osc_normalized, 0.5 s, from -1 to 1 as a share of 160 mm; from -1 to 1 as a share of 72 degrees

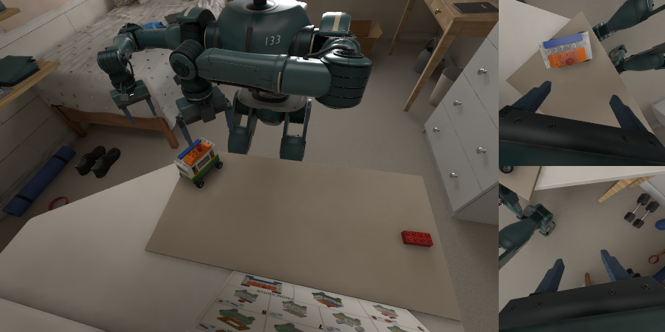R 259 -390 131, 0 0 -100, 77 -63 0, 69. L 355 -53 217, 0 0 -100, -72 69 0, 110. Base. Camera 744 225 653, -56 -25 -79, -32 95 -7

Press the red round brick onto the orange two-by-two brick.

done
